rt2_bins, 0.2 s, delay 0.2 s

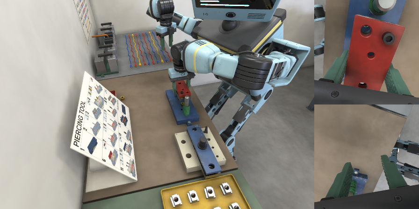R 316 -265 215, 0 1 -100, -99 -16 0, 50. L 421 8 113, -1 1 -100, 93 -36 -1, 56. Camera 885 596 681, -36 -66 -66, -85 53 -7

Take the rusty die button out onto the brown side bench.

0 128 128 128 128 128 128 140 131 137 144 128 128 128 149
